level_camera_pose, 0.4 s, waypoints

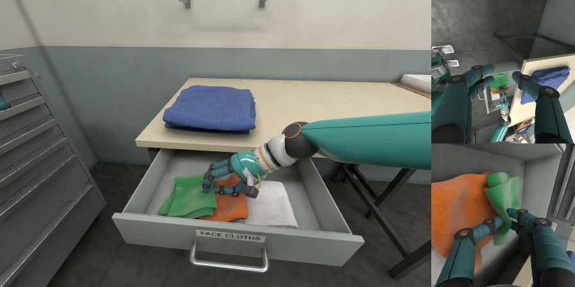R -8 343 302, -73 68 9, -67 -74 6, 3, tips 0 -8 141, 12 12 146, -12 12 146. L -356 112 248, 25 91 32, 8 -35 93, 30, tips 0 24 146, 12 -23 147, -12 -23 147. Base. Head 6 34. Camera 1061, 0 56 83, 100 0 0
R498586326427568509433426506003t500500500i500500500m500500500 L411528312525591532508465593030t500500500i500500500m500500500 B500500500 E500500

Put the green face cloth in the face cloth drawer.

R497584326427568509433426506000t500513494i500486493m500486493 E499500
